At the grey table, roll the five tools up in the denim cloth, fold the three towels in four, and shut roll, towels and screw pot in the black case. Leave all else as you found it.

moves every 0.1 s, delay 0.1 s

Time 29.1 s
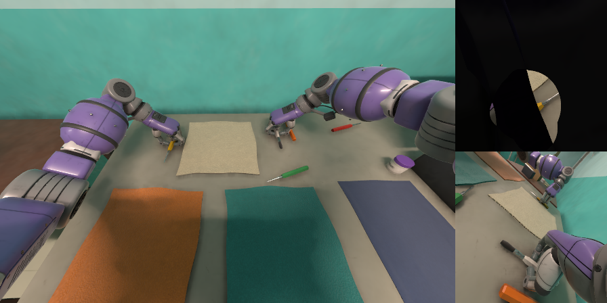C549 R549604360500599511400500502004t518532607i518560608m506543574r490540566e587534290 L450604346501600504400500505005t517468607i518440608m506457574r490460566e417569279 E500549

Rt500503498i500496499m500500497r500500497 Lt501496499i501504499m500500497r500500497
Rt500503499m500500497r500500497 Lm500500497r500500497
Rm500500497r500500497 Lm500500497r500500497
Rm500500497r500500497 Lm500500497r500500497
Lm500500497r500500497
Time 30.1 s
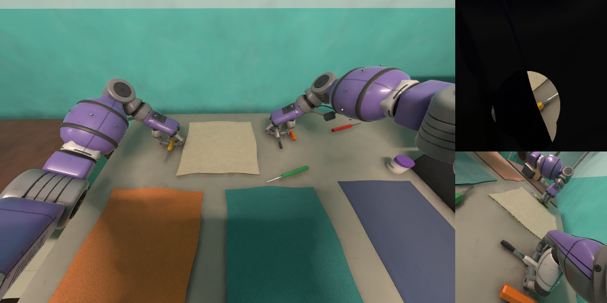C549 R549603360500599510400500502004t518533606i518560607m506544566r490541559e587533290 L450604346500600503400500505004t518467606i519441607m506456565r490459558e417569279 E500549

R500490500 L501490500
R500491500 L500490500
R500491500 L500491500
R500490500 L500491500
R500491500 L500491500
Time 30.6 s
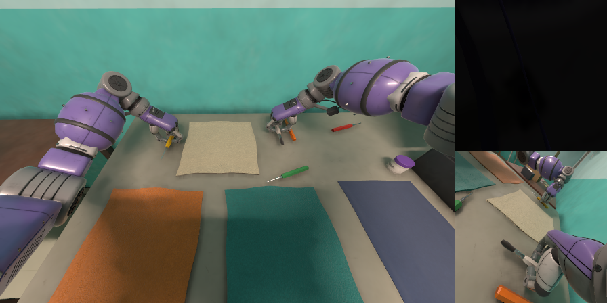C549 R549599360500599511400500502004t518533606i518560607m506545564r490542558e588530290 L450599346500600504400500505004t518467607i519441608m506455564r490457557e417567279 E500549

R501494500 L500493501
hold
R500500500
hold
hold
R500495500e500498500 L500496500e500496500
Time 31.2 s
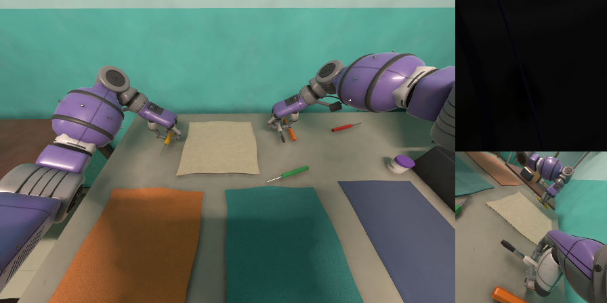C549 R549596360500599511400500502004t518533606i518560607m506545564r490542558e588529289 L450596346500600504400500505004t518467607i519441608m506455564r490457557e416566280 E500549

R500487501e499491499 L500488500e500488500
R500479501e498483499 L500479500e501481500
R500474500e498478498 L500474500e501478500
R500477500500500500500e498481498 L500477500e501479500
R500481500e498487498 L500481500e501480499
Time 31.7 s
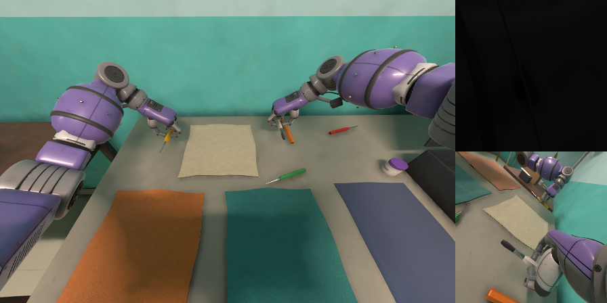C549 R550593362500599511400500502004t518533606i518560607m506545564r490542558e588528290 L450593347500600504400500505004t518467607i519441608m506455564r490457557e417565281 E500549

R499484500e499493498 L500483500e502480498
R500486500e498498497 L500486500e502481498
R500493499e497504498 L500493499e502485497
Re499507498 L500499499
R500502500
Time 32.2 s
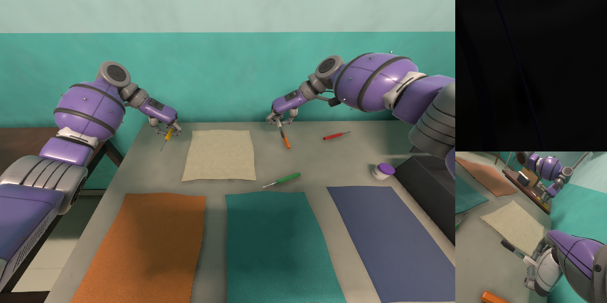C549 R549595364500599511400500502004t518533606i518560607m506545564r490542558e587535291 L450595349500600504400500505004t518467607i519441608m506455564r490457557e418565283 E500549

hold
R500498500500500500500
hold
R503499497500502500500 L501499498500497500500
R509498491501505502500e522493488 L503498493500491500500
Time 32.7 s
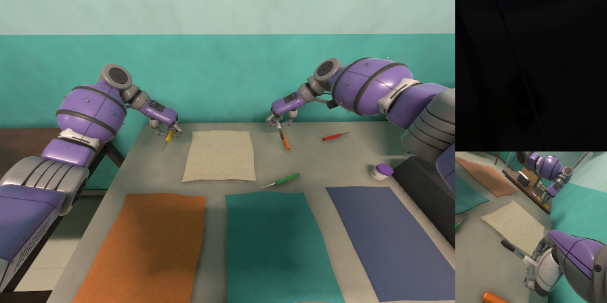C549 R549596364500599510400500502004t518533606i518560607m506545564r490542558e586537291 L450596349500600503400500505004t518467607i519441608m506455564r490457557e418565283 E500549

R513496485501507503500e530489482 L504497488500487500500
R514496483501507503500e530487478 L504496486500485500500
R513496483502507503500e528489479 L504497487500485499500
R513497484501507503500e525489478 L504498488500486499500
R513496484501507504500e522489480 L504498488500486500500
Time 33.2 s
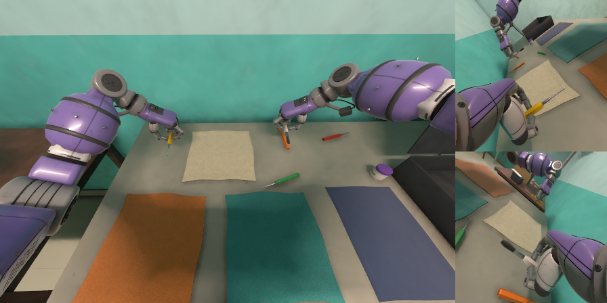C549 R555594357497599513401496514004t518533606i518560607m506545564r490542558e600532282 L452595344500600504402500483004t518467607i519441608m506455564r490457557e412571275 E500549

R513496484501507503500e520489479 L505497488500486500500
R514497484501507503500e519489478 L504497488500486500500
R513497484501507503500e517490479 L504497488500486499500
R513497484501507503500e517493477 L504498488499486499500
R513497484501507503500 L504498488499486500500
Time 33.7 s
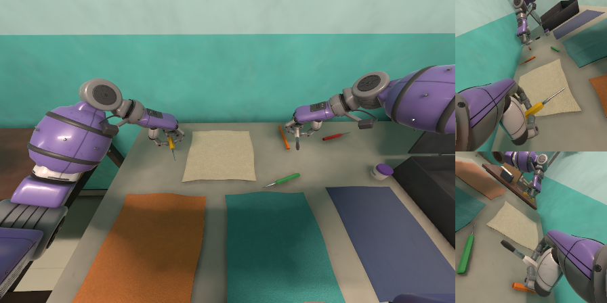C549 R562593348494599516404489527004t518533606i518560607m506545564r490542558e611526271 L454593337499600504410501457004t518467607i519441608m506455564r490457557e408576266 E500549

R514498484501508503500 L504498488500486500500
R514496484501508503500 L505497488500486500500
R513496484501507503500 L504497487500486500500
R513497485501507503500 L504498488500486500500
R513497484501507503500 L504498488500485500500
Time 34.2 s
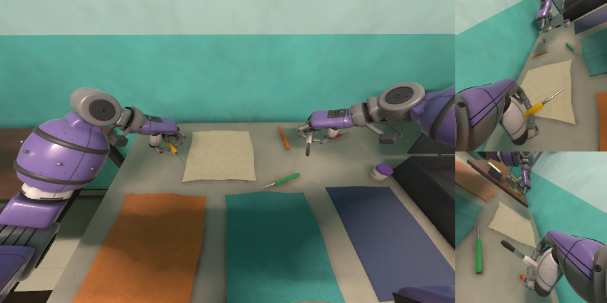C549 R569591340491598519410483540004t518533606i518560607m506545564r490542558e619525258 L457592331498600503424501435004t518467607i519441608m506455564r490457557e406580260 E500549

R513497484501507503500 L504497488500486500500
R513497484501507503500 L504497488500486500500
R513497484501507502500 L504498488499486500500
R513497485501507502500 L505498488499486501500
R513497484501507503500 L505498488500486501500
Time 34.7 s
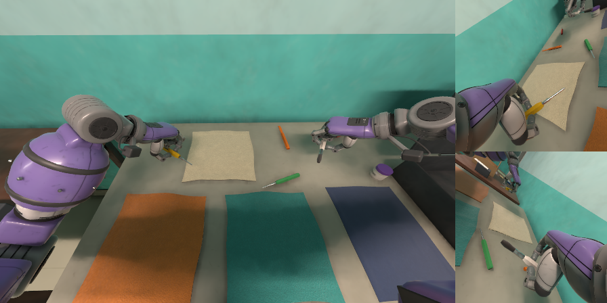C549 R577589331489597523417478551004t518533606i518560607m506545564r490542558e625527243 L459591324498600502445501416004t518467607i519441608m506455564r490457557e406582256 E500549

R513497484502507503500 L504497488500486500500
R513497484502508503500 L504497487500486500500
R513497484501508503500 L505498487500486500500
R513497484501507503500 L505498488500486500500
R513497484501507503500 L504497489499486500500
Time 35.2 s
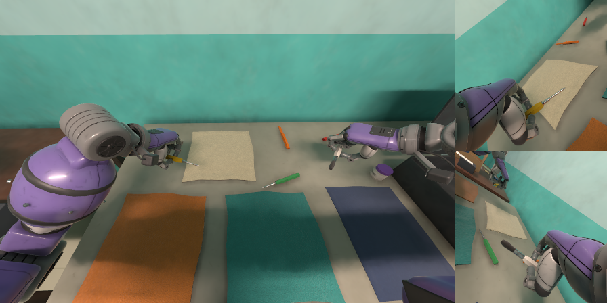C549 R584588323487595528427472562004t518533606i518560607m506545564r490542558e628532227 L461590317497600502469501405004t518467607i519441608m506455564r490457557e409586255 E500549

R514497484501507503500 L504497488499486500500
R513497484501507503500 L504497487500486501500e504499508
R513497484501507503500e497507474 L505498488500486501500e500494510
R510498488501506502500 L503498491500489500500e499494509
R505499494 Le500497505
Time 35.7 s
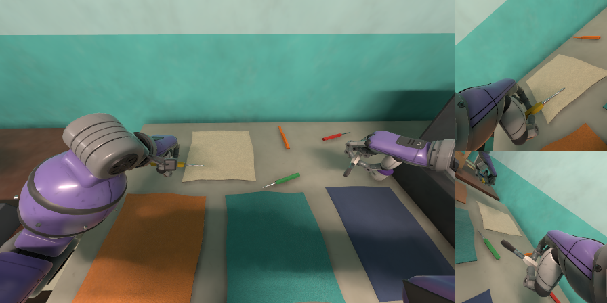C549 R591586314486594532437467570004t518533606i518560607m506545564r490542558e627538212 L463588310497600501496500400004t518467607i519441608m506455564r490457557e412586258 E500549

L500500499499499500500
hold
hold
L501500500e493492502
Le480479506
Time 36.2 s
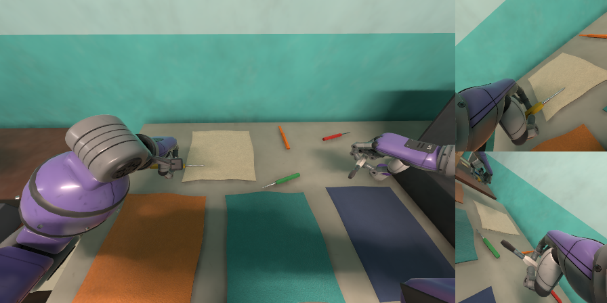C549 R592585313486594532439466572004t518533606i518560607m506545564r490542558e626538209 L464588309497600500501500400004t518467607i519441608m506455564r490457557e412585259 E500549

Le473469509
L499500500500500500500e473465510
Le477465509
L500499500e480464508
Le483464507
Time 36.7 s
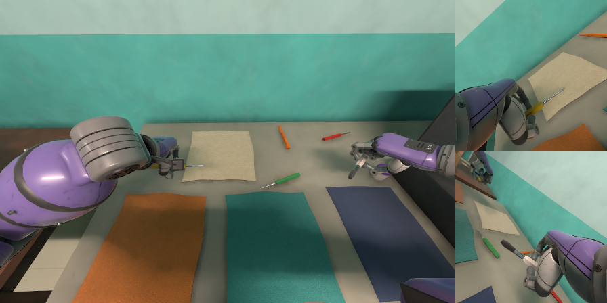C549 R592585313486594532439466572004t518533606i518560607m506545564r490542558e626538209 L464588309496600500501500400004t518467607i519441608m506455564r490457557e400570263 E500549

Le486466506
Le488467506
Le491468506
Le493468506
Le495470505
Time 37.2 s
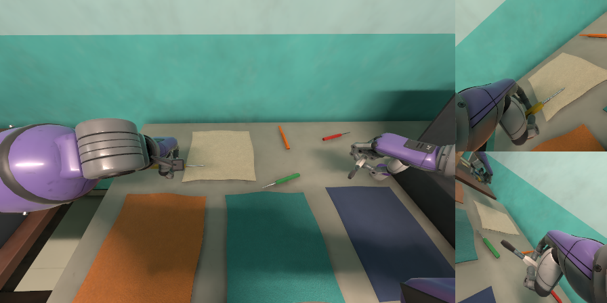C549 R592585313486594532439466572004t518533606i518560607m506545564r490542558e626538209 L464588309496600500501500400004t518467607i519441608m506455564r490457557e393552267 E500549

Le496470505
Le498473504
L500500500
hold
hold
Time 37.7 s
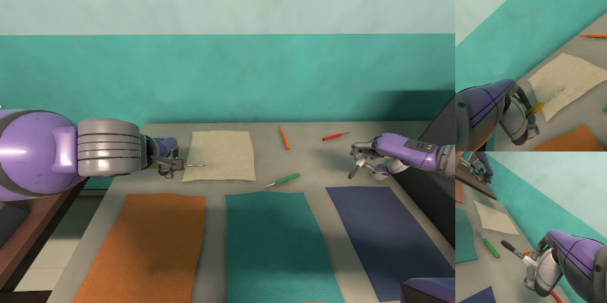C549 R592585313486594533439466572004t518533606i518560607m506545564r490542558e626538209 L464588309497600500501500400004t518467607i519441608m506455564r490457557e391538269 E500549

hold
R495497510504503503500
R490493519509506505500
R488492522511507506500
R488493521511507506500
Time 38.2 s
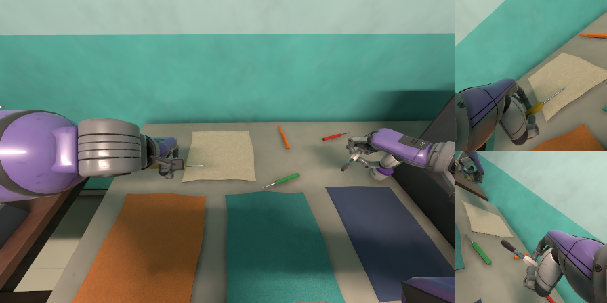C549 R589583318484590541445457572004t518533606i518560607m506545564r490542558e626538211 L464588309497600500501500400004t518467607i519441608m506455564r490457557e391539269 E500549

R487494520511507507500
R487494519511506507500
R487495517512507506500
R486496514511507505500
R485496512511507506500
